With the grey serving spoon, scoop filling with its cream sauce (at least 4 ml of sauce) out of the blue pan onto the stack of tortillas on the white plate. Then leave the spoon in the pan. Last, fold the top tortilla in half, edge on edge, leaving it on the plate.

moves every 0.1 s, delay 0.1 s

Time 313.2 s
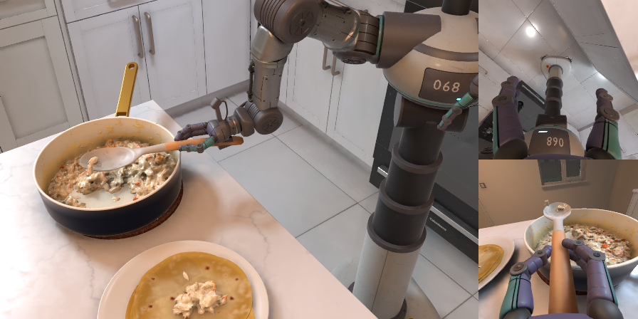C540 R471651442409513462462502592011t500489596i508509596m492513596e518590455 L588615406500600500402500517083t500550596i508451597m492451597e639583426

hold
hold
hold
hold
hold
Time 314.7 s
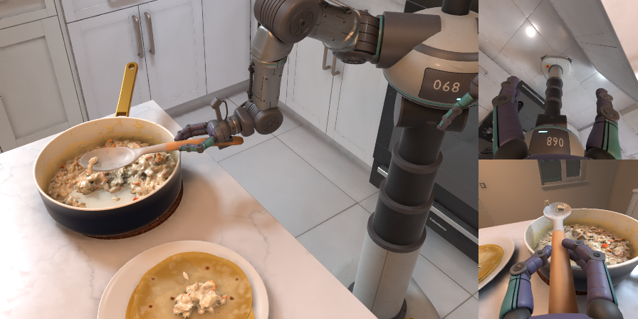C540 R471651442409513462462502592011t500489596i508509596m492513596e518590455 L588615406500600500402500517083t500550596i508451597m492451597e639583426

hold
hold
hold
hold
hold
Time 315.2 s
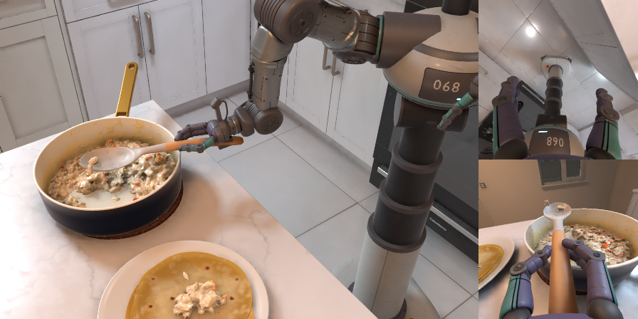C540 R471651442409513462462502592011t500489596i508509596m492513596e518590455 L588615406500600500402500517083t500550596i508451597m492451597e639583426

hold
hold
hold
hold
hold
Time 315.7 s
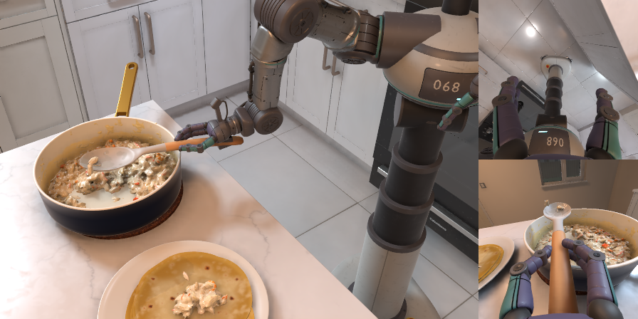C540 R471651442409513462462502592011t500489596i508509596m492513596e518590455 L588615406500600500402500517083t500550596i508451597m492451597e639583426

hold
hold
R501496500501500497500
R501492501502500494500
R502487501504500490500
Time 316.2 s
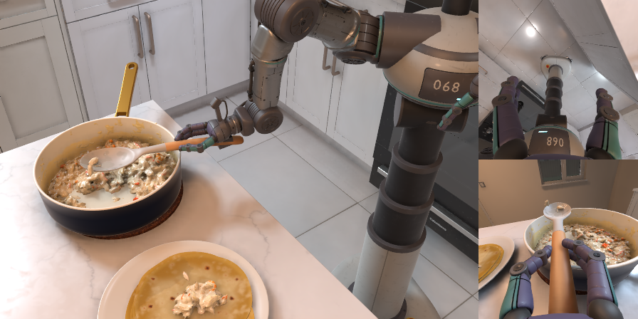C540 R471650442409515462462502592011t500489596i508509596m492513596e519589455 L588615406500600500402500517083t500550596i508451597m492451597e639583426

R503483502507501487500t500520488i500488495
R504480502508501485500
R504480502508501484500
R504480502508501483500t500521487i500487494m500481491
R503480502507501483500t500523485i500484493m500479490
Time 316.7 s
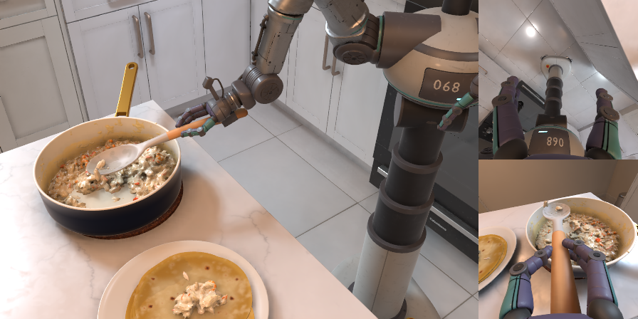C540 R473642443416542466463500593011t500490596i508510596m492513596e530573464 L588615406500600500402500517083t500550596i508451597m492451597e639583426

R500482501507501483500t500525483i500482491m500477488
R497486500508500483500t500526482i500481491m500476487
R494490498508500483500t500525482i500481490
R491493496507500483500
R489495495507500483500
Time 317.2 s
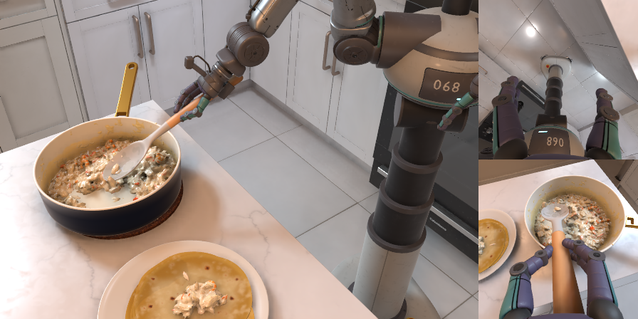C540 R472634443433570475463498593010t500490595i508510596m492513596e539566469 L588615406500600500402500517083t500550596i508451597m492451597e639583426

R489495496507500483500
R489495496507500483500
R489497495507500484500
R491501496506500487500
R494505498504500490500
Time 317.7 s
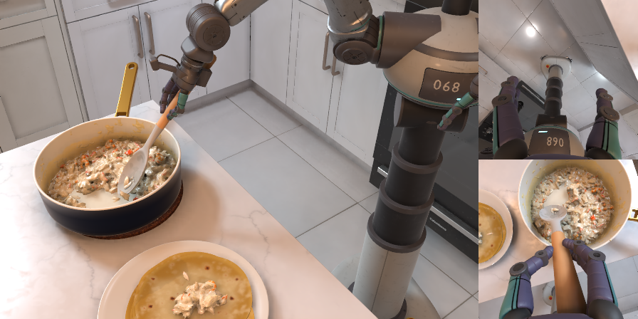C540 R466632441459590486462497593010t500491595i508510596m492514597e531571466 L588615406500600500402500517083t500550596i508451597m492451597e639583426

R496509499502500494500t500524484m500475486
R498512499
R500513500499500501500
R501513501499500503500
R502511502498500506500
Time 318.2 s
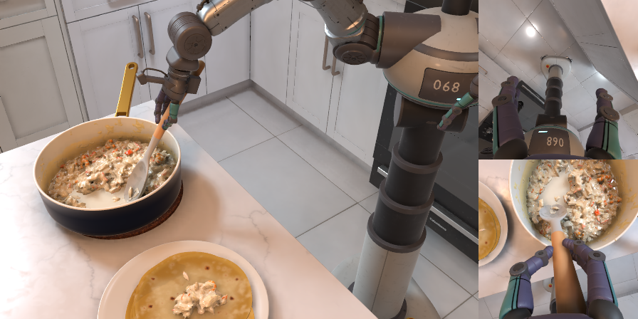C540 R464637440467594489462498593010t500491595i508510596m492514597e526575464 L588615406500600500402500517083t500550596i508451597m492451597e639583426

R503510502497500508500
R503510502496500508500
R503510502496500508500
R502510501497500508500
R502510501497500508500
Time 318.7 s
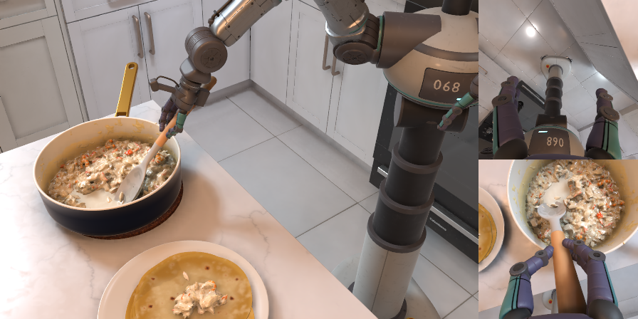C540 R466642441455588484463498593010t500491595i508510596m492514597e528574465 L588615406500600500402500517083t500550596i508451597m492451597e639583426

R502510502497500507500
R502510502497500507500
R502510501497500507500
R502510501497500507500
R500510501497500507500
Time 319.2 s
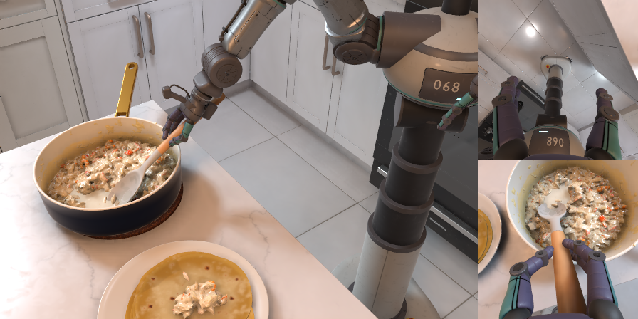C540 R467648441442579479463498593010t500491595i508510596m492514597e527574465 L588615406500600500402500517083t500550596i508451597m492451597e639583426

R499509501498500507500
R499509501498500506500
R499509500497500505500e494507495
R498508499497500505500e495507494
R498508500498500505500e494507496
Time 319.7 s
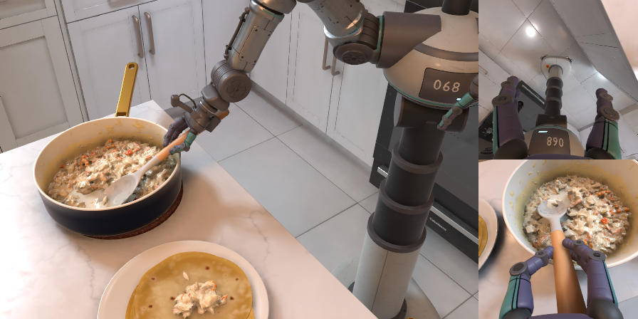C540 R466653442433570475463499593010t500491595i508510596m492514597e524577464 L588615406500600500402500517083t500550596i508451597m492451597e639583426

R499506501499500504500e495506498
R499503500499500503500e497504499
Rt500523485i500480490m500474485e498502500
R500500500
hold
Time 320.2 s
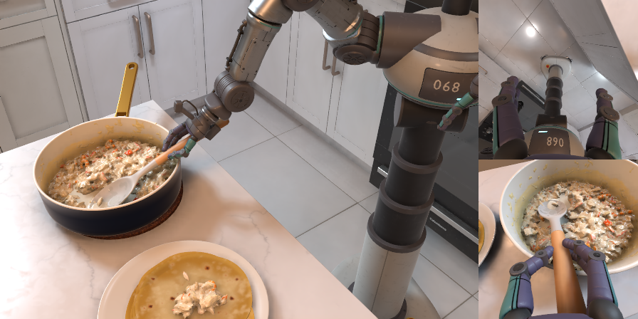C540 R465655441428564473464499593010t500491595i508510596m492514597e522579463 L588615406500600500402500517083t500550596i508451597m492451597e639583426

hold
hold
hold
hold
hold
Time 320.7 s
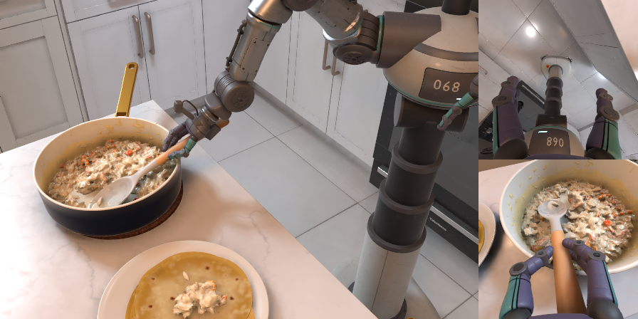C540 R465655441428564473464499593010t500491595i508510596m492514597e522579463 L588615406500600500402500517083t500550596i508451597m492451597e639583426

hold
hold
hold
hold
hold
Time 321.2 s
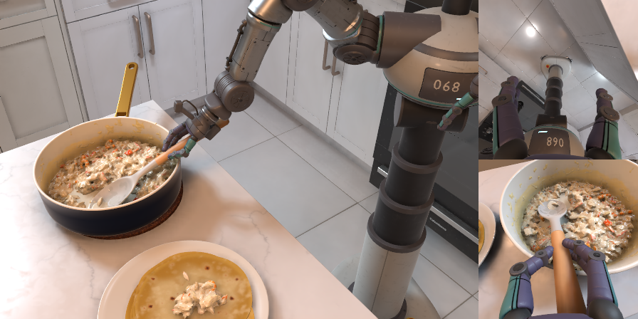C540 R465655441428564473464499593010t500491595i508510596m492514597e522579463 L588615406500600500402500517083t500550596i508451597m492451597e639583426

hold
hold
hold
hold
hold
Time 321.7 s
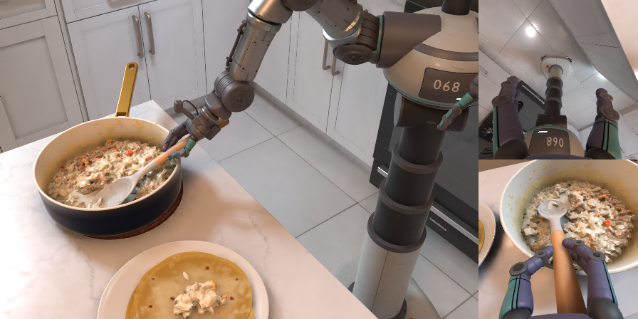C540 R465655441428564473464499593010t500491595i508510596m492514597e522579463 L588615406500600500402500517083t500550596i508451597m492451597e639583426

hold
hold
R501500500500500500500
R503499502499500503500
R505498504497500506500t500523486i500480489m500474484
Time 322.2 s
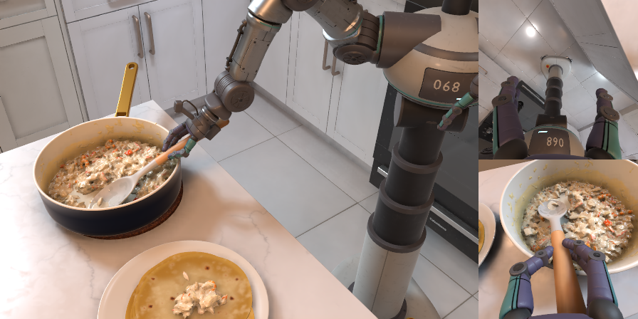C540 R466655441428564473464499593010t500491595i508510596m492514597e522579463 L588615406500600500402500517083t500550596i508451597m492451597e639583426

R507497505495499510500
R508496505494499513500
R507494504494500515500
R506493503494500515500
R506493502493499514500
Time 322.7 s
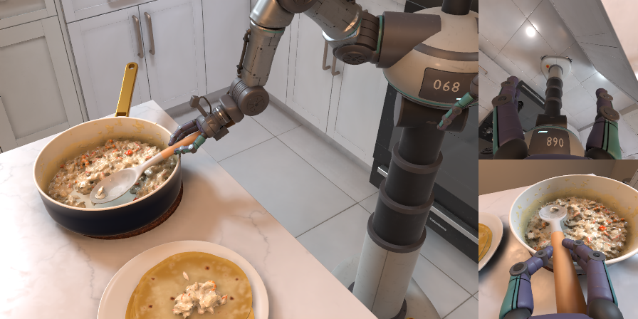C540 R469653443417546467463500593010t500490595i508510596m492514596e521581463 L588615406500600500402500517083t500550596i508451597m492451597e639583426

R504494502493498513500
R502494502494497510500
R501495501496496507500
R501497501497496505500
R500500501498497503500
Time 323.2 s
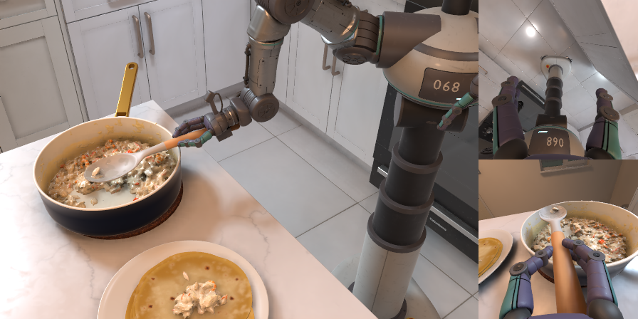C540 R470650444412524460459502591010t500490595i508510596m492514596e517585462 L588615406500600500402500517083t500550596i508451597m492451597e639583426

R500500500
hold
hold
hold
hold
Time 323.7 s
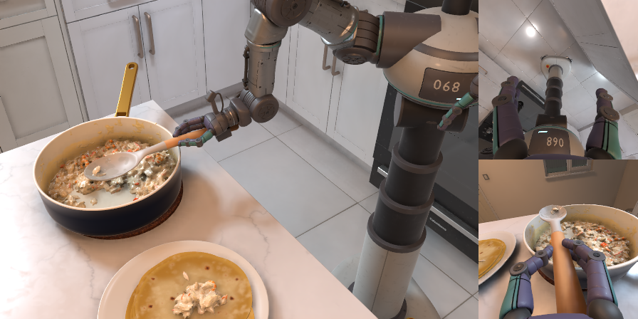C540 R471650444412521457456503590010t500490595i508510596m492514596e516586462 L588615406500600500402500517083t500550596i508451597m492451597e639583426

hold
hold
hold
hold
hold
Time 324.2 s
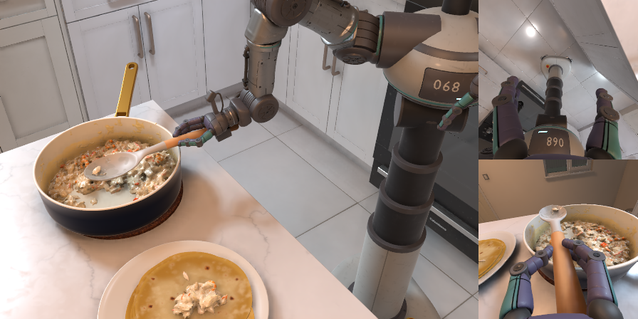C540 R471650444412521457457503590010t500490595i508510596m492514596e516586462 L588615406500600500402500517083t500550596i508451597m492451597e639583426

hold
hold
hold
Rt500522487
hold
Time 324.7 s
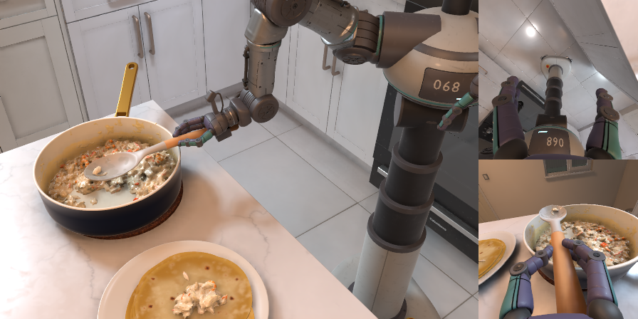C540 R471650444412521457457503590010t500490595i508510596m492514596e516586462 L588615406500600500402500517083t500550596i508451597m492451597e639583426

hold
hold
hold
hold
hold
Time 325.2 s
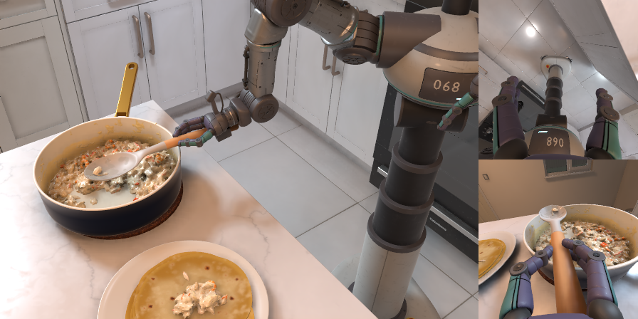C540 R471650444412521457457503590010t500490595i508509596m492514596e516586462 L588615406500600500402500517083t500550596i508451597m492451597e639583426

hold
hold
hold
hold
hold
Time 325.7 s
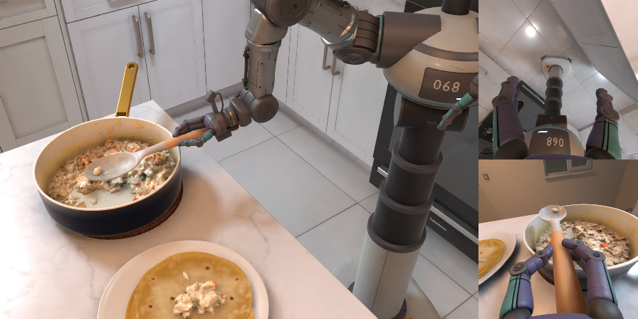C540 R471650444412521457457503590010t500490595i508509596m492514596e516586462 L588615406500600500402500517083t500550596i508451597m492451597e639583426

hold
hold
hold
hold
hold
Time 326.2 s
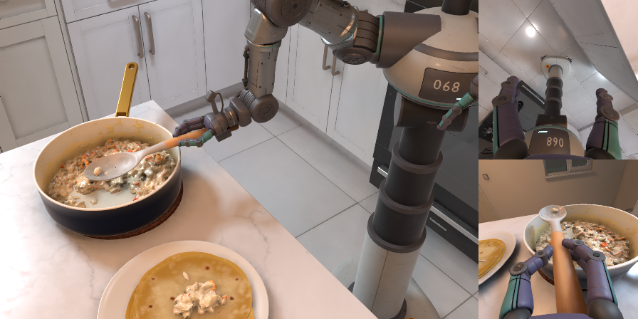C540 R471650444412521457457503590010t500490595i508509596m492514596e516586462 L588615406500600500402500517083t500550596i508451597m492451597e639583426

hold
hold
hold
hold
hold
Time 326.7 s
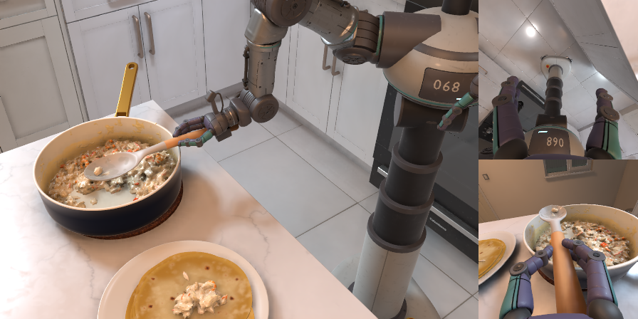C540 R471650444412521457457503590010t500490595i508509596m492514596e516586462 L588615406500600500402500517083t500550596i508451597m492451597e639583426

hold
Rm500474483
hold
hold
hold
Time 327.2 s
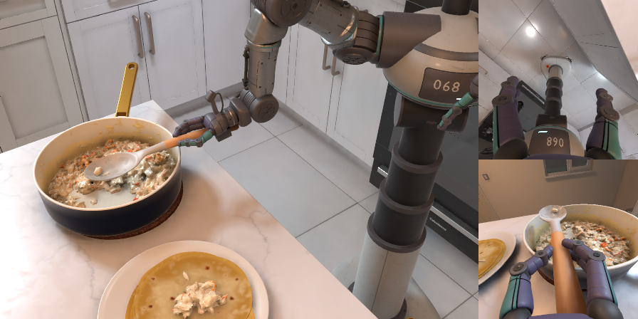C540 R471650444412521457457503590010t500490595i508509596m492513596e516586462 L588615406500600500402500517083t500550596i508451597m492451597e639583426

hold
hold
hold
hold
hold
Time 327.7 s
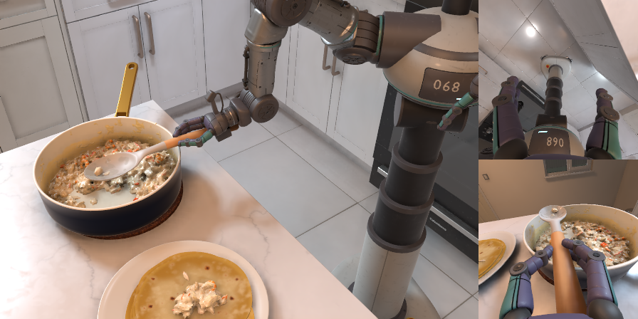C540 R471650444412521457457503590010t500490595i508509596m492513596e516586462 L588615406500600500402500517083t500550596i508451597m492451597e639583426

hold
hold
hold
hold
hold
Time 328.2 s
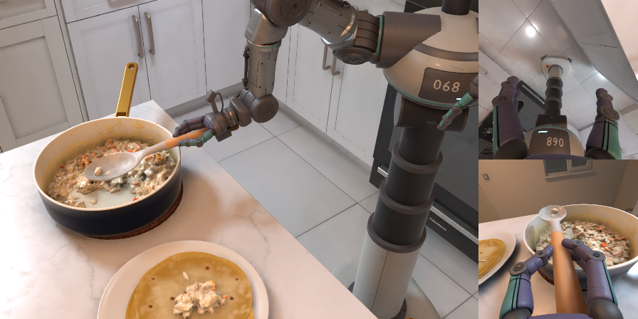C540 R471650444412521457457503590010t500490595i508509596m492513596e516586462 L588615406500600500402500517083t500550596i508451597m492451597e639583426

hold
hold
R500497501502500498500
R499494502504500495500
R498490504506499491500
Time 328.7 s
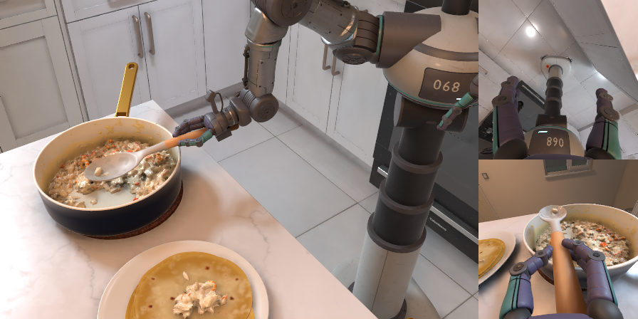C540 R470649444412522457457502590010t500490595i508509596m492513596e517585462 L588615406500600500402500517083t500550596i508451597m492451597e639583426

R498487506508499488500
R498486506509500486500
R497487505510500485500
R495490503510500485500
R494494500510500485500
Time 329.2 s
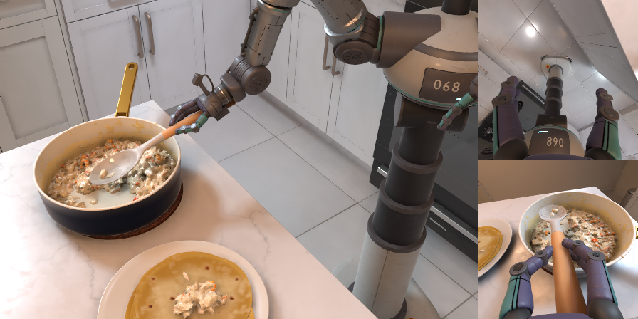C540 R469644447421548462455498590010t500490595i508509596m492513596e526573468 L588615406500600500402500517083t500550596i508451597m492451597e639583426

R494498498510500486500
R493501497509500487500
R495506498506500491500
R497510499503500495500
R499513499502500497500
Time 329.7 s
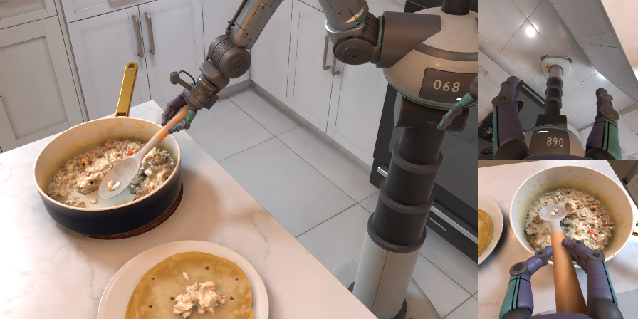C540 R466644446435570471454494589010t500490595i508509596m492513596e527571471 L588615406500600500402500517083t500550596i508451597m492451597e639583426

R500514500
R501514501500500501500
R501511500499500502500
R501508500498500502500
R500507500498500502500
